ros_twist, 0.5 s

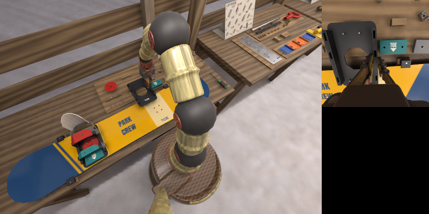R 577 -139 83, 1 0 -100, -8 -100 0, 13. Base. Camera 31 151 867, 38 -28 -88, -59 -81 0

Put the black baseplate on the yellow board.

twist: {linear: {x: -0.236, y: -0.025, z: 0.005}, angular: {x: 0.00, y: 0.00, z: 0.00}}
gripper: {position: 0.001}
cmd_vel: {linear: {x: 0.000, y: 0.000}, angular: {z: 0.000}}
